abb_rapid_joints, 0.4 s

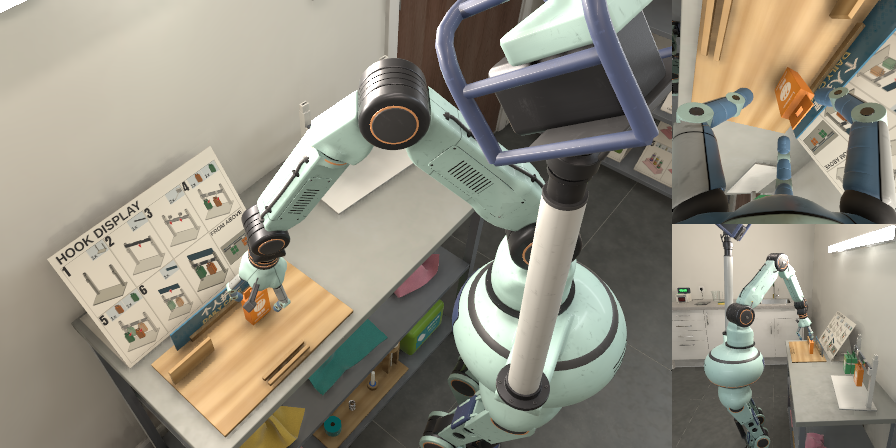R joints -26 35 109 -24 25 62, 474 196 133, 20 -5 -98, 94 -26 21, 78, tips 0 -47 147, 41 23 147, -41 23 147. Torso joints 315. Base. Camera -49 792 1264, 32 -56 -77, -89 -46 -3
MoveAbsJ [-25.9,34.6,109.1,-24.2,24.7,62.4], vmax, fine, tool0;
g_MoveTo 77.9;
Set_thumb [0.0,-47.2,146.7];
Set_index [40.7,23.2,146.7];
Set_middle [-40.7,23.2,146.9];
Set_torso [314.6];
Set_base [0.0,0.0,0.0];

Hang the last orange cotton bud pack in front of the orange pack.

MoveAbsJ [-25.4,38.0,108.1,-26.4,22.3,64.4], vmax, fine, tool0;
g_MoveTo 71.5;
Set_thumb [0.0,-43.2,145.7];
Set_index [35.7,20.2,145.7];
Set_middle [-35.7,20.2,145.9];
